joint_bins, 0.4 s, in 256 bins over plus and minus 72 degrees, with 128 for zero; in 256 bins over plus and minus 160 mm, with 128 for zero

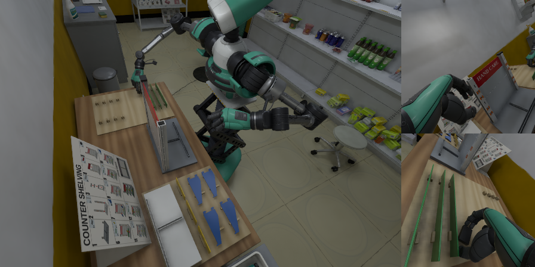R joints 75 83 -100 89 135 -43 -83, 425 -404 769, 1 3 -100, 52 85 3, 49, tips 15 15 124, 24 79 125, 6 79 125, -10 40 66, -21 39 60. L joints 123 138 -93 135 131 -61 -35, 305 350 1097, 35 -40 -85, -75 43 -51, 24, tips 15 -27 124, 24 -66 126, 6 -66 125, -10 -40 66, -22 -39 60. Torso joints 245. Base. Camera 598 728 1582, -35 -56 -75, -89 44 9

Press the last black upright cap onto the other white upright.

128 128 128 128 128 128 128 102 128 132 128 128 124 128 128 124 128 128 128 128 128 128 128 128 128 128 128 128 128 128 63 128 128 128 128 128 128 128 128 128 128 128 128 128 128 128 128 128 128 128
